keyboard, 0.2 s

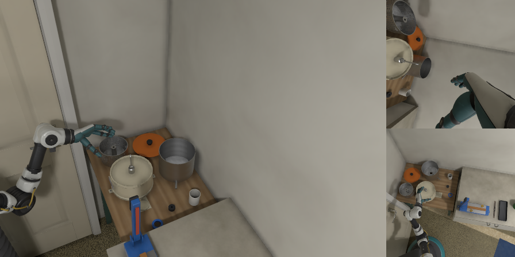R -294 966 943, 86 49 -16, 23 -8 97, 96, tips 15 -12 123, 21 106 124, 4 106 125, -13 107 122, -28 104 102. Base. Camera 1390, 5 67 74, 100 -8 0

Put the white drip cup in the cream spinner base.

> d3 f2 w1 B 36 -26 0.0
